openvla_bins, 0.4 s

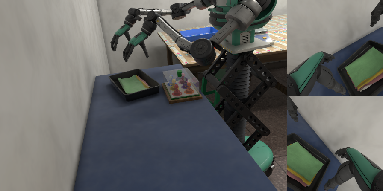R -126 -297 1502, 9 91 40, -89 25 -38, 96, tips 15 -12 123, 21 106 124, 4 106 125, -12 106 122, -28 102 104. L -38 -205 1290, 7 88 48, 97 -17 18, 96, tips 15 12 123, 21 -105 124, 4 -106 125, -13 -107 121, -28 -103 103. Base. Camera 608, -11 -89 -44

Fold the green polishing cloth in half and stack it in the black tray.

150 96 139 128 128 128 255 128 128 128 128 128 128 128 128 128 128 128 128 128 128 128 157 106 119 128 128 128 255 128 128 128 128 128 128 128 128 128 128 128 128 128 128 128 128 128 128
